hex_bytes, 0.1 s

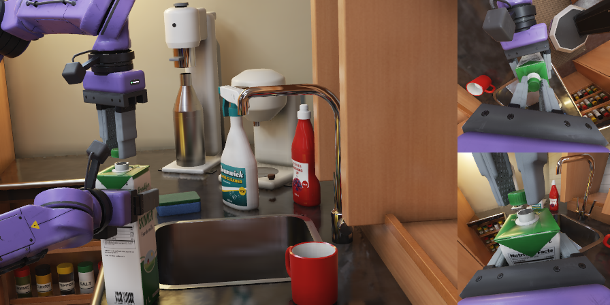R -178 349 1177, 30 16 94, 95 -2 -30, 72. L -185 264 1161, 0 100 1, -76 -1 66, 26. Camera 1442, -1 23 97, 100 5 0

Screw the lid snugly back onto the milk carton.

7FB80280280F80980C57680080280A800800800D3E
